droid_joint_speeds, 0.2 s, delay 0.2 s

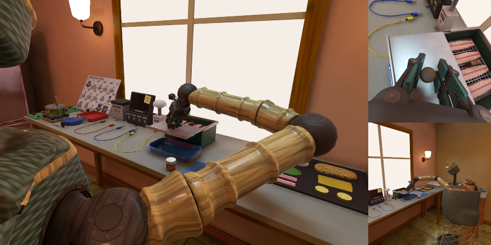R joints 117 59 76 114 89 54 26, 784 -199 1001, 56 37 -74, 55 -84 0, 30. Torso joints 465. Camera -241 -377 1335, 95 11 -31, 13 -99 3

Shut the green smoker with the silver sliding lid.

[-0.03, -0.02, 0.00, -0.14, 0.06, -0.05, -0.09, 0.78, 0.000]
